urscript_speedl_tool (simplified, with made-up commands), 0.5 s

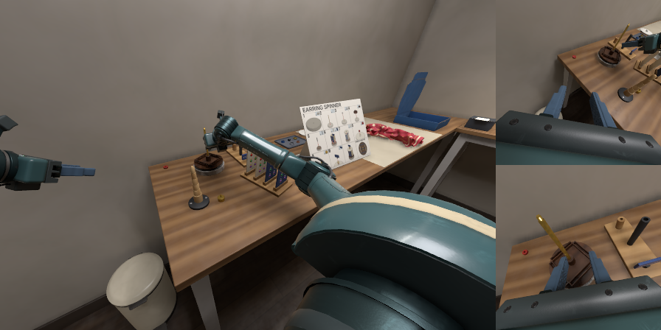R -139 304 665, -35 62 70, 90 1 45, 39. L -438 241 378, 22 57 79, 96 0 -26, 45. Base. Head -45 31. Camera 1282, 0 51 86, 100 0 0

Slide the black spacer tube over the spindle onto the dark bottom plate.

right: speedl(in_tool([0.031, 0.180, 0.015, -0.27, -0.22, 0.25]), a=5)
right: rq_move(165)
left: speedl(in_tool([0.000, 0.000, 0.000, 0.00, 0.00, 0.00]), a=5)
left: rq_move(151)
set_base([0.000, 0.000, 0.000])
set_head([0.00, 0.00])
